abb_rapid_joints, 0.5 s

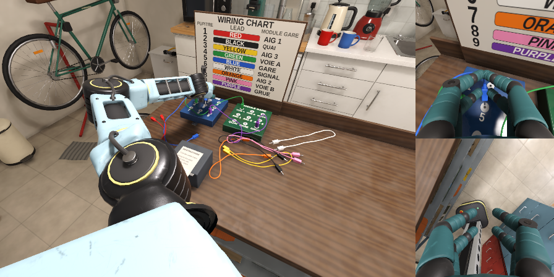R joints 116 72 -100 119 -76 99 -29, 396 -284 195, 0 0 -100, -23 -97 0, 25, tips 19 -20 131, 19 20 131, -19 20 131, -19 -20 131. L joints 100 105 -115 84 -142 38 -23, 390 788 86, 45 68 -58, 84 -55 0, 0, tips 18 2 130, 19 -7 131, -19 -11 130, -19 11 130. Torso joints 676. Base. Head 66 44. Camera 85 77 531, 29 66 -69, 92 -40 0
T_ROB_R: MoveAbsJ [116.0,71.9,-99.6,119.0,-75.6,99.3,-29.2], vmax, fine, tool0;
T_ROB_R: g_MoveTo 24.6;
T_ROB_R: Set_thumb [18.5,-20.4,130.9];
T_ROB_R: Set_index [18.6,20.3,130.7];
T_ROB_R: Set_middle [-18.6,20.4,130.9];
T_ROB_R: Set_ring [-18.6,-20.4,130.9];
T_ROB_L: MoveAbsJ [100.3,105.4,-114.7,84.0,-142.3,38.0,-22.9], vmax, fine, tool0;
T_ROB_L: g_MoveTo 0.0;
T_ROB_L: Set_thumb [18.4,2.3,129.7];
T_ROB_L: Set_index [18.6,-7.0,130.7];
T_ROB_L: Set_middle [-18.6,-10.7,130.1];
T_ROB_L: Set_ring [-18.6,10.9,130.3];
Set_torso [676.3];
Set_base [0.0,0.0,0.0];
Set_head [66.2,43.5];

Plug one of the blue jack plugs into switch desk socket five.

T_ROB_R: MoveAbsJ [116.2,71.8,-99.5,118.9,-75.4,99.5,-29.2], vmax, fine, tool0;
T_ROB_R: g_MoveTo 24.5;
T_ROB_R: Set_thumb [18.5,-20.9,130.7];
T_ROB_R: Set_index [18.6,21.0,130.5];
T_ROB_R: Set_middle [-18.6,20.8,130.8];
T_ROB_R: Set_ring [-18.6,-20.9,130.8];
T_ROB_L: MoveAbsJ [101.7,106.7,-117.3,86.3,-147.5,37.6,-18.5], vmax, fine, tool0;
T_ROB_L: g_MoveTo 0.5;
T_ROB_L: Set_thumb [18.4,-21.7,114.7];
T_ROB_L: Set_index [18.6,29.5,104.6];
T_ROB_L: Set_middle [-18.6,22.2,108.2];
T_ROB_L: Set_ring [-18.6,-22.5,107.6];
Set_torso [674.7];
Set_base [-0.1,0.0,0.0];
Set_head [66.1,43.5];
